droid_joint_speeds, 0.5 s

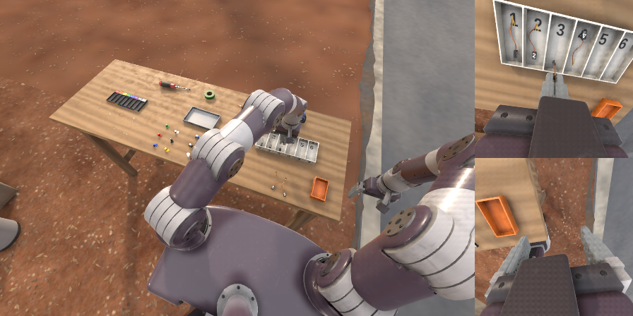R joints 24 28 39 90 0 24 -24, 405 -343 117, 0 0 -100, 0 -100 0, 94. L joints -19 65 12 54 -1 48 22, 571 13 97, 2 0 -100, 3 -100 0, 6. Torso joints 780. Camera 7 22 839, 47 18 -86, 36 -93 0

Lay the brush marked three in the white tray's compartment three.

[0.00, 0.00, 0.00, 0.00, 0.00, 0.00, 0.00, 0.00, 0.01, 0.32, -0.08, -0.33, -0.19, -0.20, 0.12, 0.93, 0.000]
